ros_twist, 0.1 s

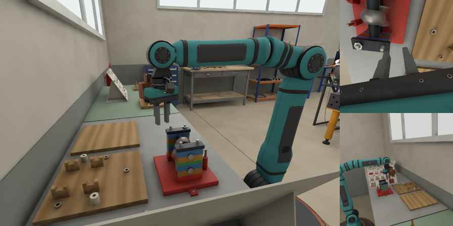R 550 -20 1045, 0 0 -100, 94 34 0, 27. Base. Camera 667 551 1282, -23 -91 -34, -97 25 -1

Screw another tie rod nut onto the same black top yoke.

twist: {linear: {x: 0.128, y: 0.013, z: -0.034}, angular: {x: -0.01, y: 0.02, z: 1.39}}
gripper: {position: 0.027}
cmd_vel: {linear: {x: 0.000, y: 0.000}, angular: {z: 0.00}}
